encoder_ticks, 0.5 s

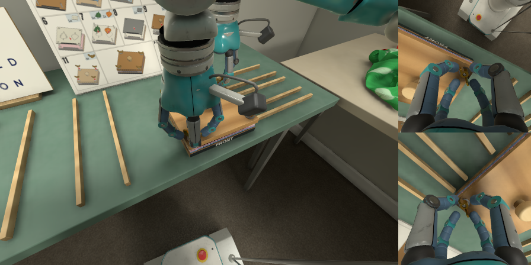R joints 46 32 -44 91 -126 100 133, 472 -192 857, 0 -1 -100, -13 99 -1, 29, tips 0 -21 123, 21 0 123, 0 21 123, -20 0 123. L joints 95 4 -101 87 -89 61 -91, 325 -77 859, 0 -1 -100, -98 19 0, 27, tips 0 20 123, 21 0 123, 0 -20 123, -21 0 123. Torso joints 487. Base. Head -20 50. Camera 149 -26 1076, 60 -22 -77, -34 -94 0
2574,2413,1547,3078,617,3191,3566,29,0,-21,123,21,0,123,0,21,123,-20,0,123,3123,2099,898,3041,1034,2741,1017,27,0,20,123,21,0,123,0,-20,123,-21,0,123,487,0,0,2048,1820,2617

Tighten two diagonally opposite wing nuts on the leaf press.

2586,2420,1558,3097,633,3215,3576,27,0,-20,123,21,0,123,0,21,123,-21,0,123,3141,2112,915,3058,1048,2755,1020,28,0,21,123,20,0,123,0,-20,123,-21,0,123,487,0,0,2048,1820,2617
